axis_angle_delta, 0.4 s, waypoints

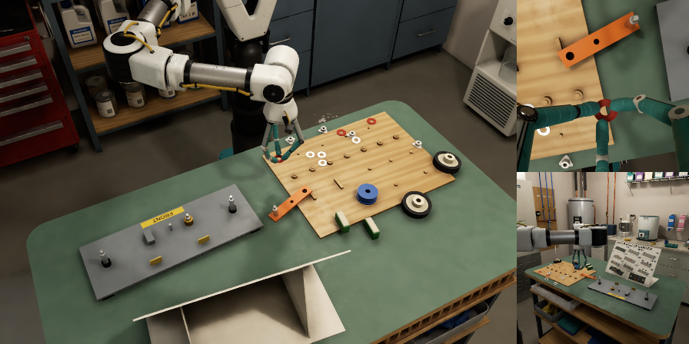R 512 -144 114, 0 1 -100, -67 -74 0, 15, tips 0 -10 199, 15 8 199, -14 7 199. Base. Camera 1349 -593 1066, -62 28 -73, 44 90 -2

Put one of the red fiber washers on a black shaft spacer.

position: 3.0 -15.9 0.0; rotation: -0.99 0.10 -0.03 0.3; gripper: 0.0; thumb: 0.0 0.6 -0.2; index: -1.0 -0.5 -0.4; middle: 1.1 -0.6 -0.4
